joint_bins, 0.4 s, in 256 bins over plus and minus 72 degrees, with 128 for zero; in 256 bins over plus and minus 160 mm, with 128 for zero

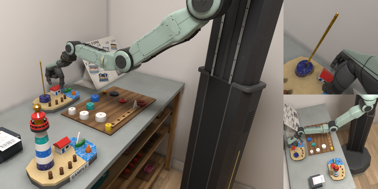R joints 68 44 49 7 -54 -9, 417 -712 96, 4 -5 -100, 50 -86 6, 42, tips 19 14 149, 19 97 150, 8 54 84, -14 50 74. Torso joints 702. Base. Camera 692 549 634, -51 -74 -43, -84 54 6

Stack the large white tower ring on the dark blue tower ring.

131 111 162 135 109 129 118 128 125 128 128 132 128 127 127 130 128 127 130 128 128 128 128
